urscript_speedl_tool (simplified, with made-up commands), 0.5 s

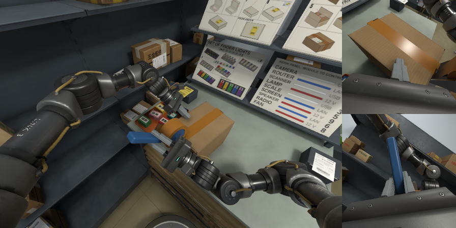R -62 382 254, -82 -34 46, 54 -71 44, 22. L 78 486 441, 69 67 -28, -37 0 -93, 0. Base. Head 0 47. Camera 695, 0 73 68, 100 0 0

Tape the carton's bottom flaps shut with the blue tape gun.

right: speedl(in_tool([-0.003, 0.036, -0.003, -0.11, 0.00, 0.16]), a=5)
right: rq_move(254)
left: speedl(in_tool([0.000, 0.000, 0.000, 0.00, 0.00, 0.00]), a=5)
left: rq_move(255)
set_base([0.000, 0.000, 0.000])
set_head([0.00, 0.00])
